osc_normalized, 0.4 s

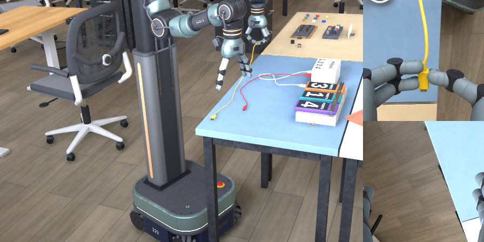R 544 -237 234, 0 0 -100, 0 100 0, 126, tips 0 -75 146, 12 74 147, -12 74 147. L 165 407 112, 0 0 -100, -96 -27 0, 6, tips 0 13 129, 12 -8 129, -12 -11 130. Base. Camera 1496 -1388 839, -65 61 -45, 71 70 -7

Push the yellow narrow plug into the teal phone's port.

[-0.003, 0.009, 0.003, -0.004, -0.001, 0.000, -1.00, 0.000, 0.000, 0.000, 0.000, 0.000, 0.000, 0.000, 0.000, 0.000, -0.004, 0.009, -0.001, 0.000, 0.000, 0.000, 1.00, 0.000, 0.000, 0.000, 0.000, 0.000, 0.000, 0.000, 0.000, 0.000, 0.024, -0.095, -0.011]
